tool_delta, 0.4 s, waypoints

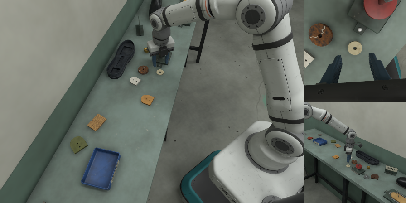R 31 665 680, 1 100 0, 94 -1 33, 50. Camera 736, -1 82 57, 100 1 0

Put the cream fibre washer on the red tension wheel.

R500500524500500500500
